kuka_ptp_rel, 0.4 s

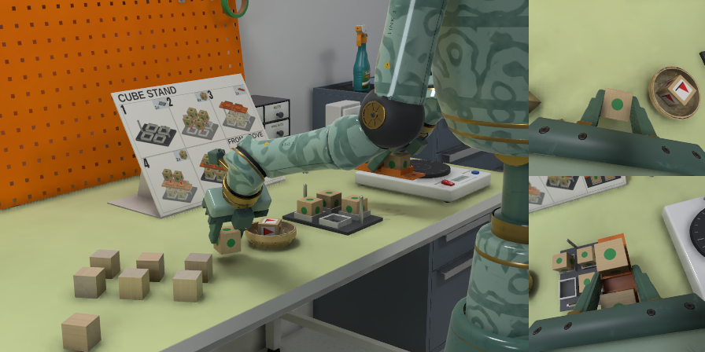R joints 17 26 -58 91 156 62 42, 441 -126 113, 64 9 -76, 13 -99 0, 49. L joints 1 9 6 74 46 -48 155, 442 303 50, 59 -18 -79, -28 -96 0, 39. Torso joints 498. Base. Camera -677 1153 523, 74 -62 -25, -65 -76 -2

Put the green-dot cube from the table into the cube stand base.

R: PTP_REL {A1 -0.01, A2 -0.04, A3 0.00, A4 -0.07, A5 -0.02, A6 -0.04, A7 0.02}
R: GRIP(41.3)
L: PTP_REL {A1 -0.66, A2 -1.80, A3 2.73, A4 3.63, A5 -0.63, A6 -4.15, A7 0.62}
L: GRIP(27.0)
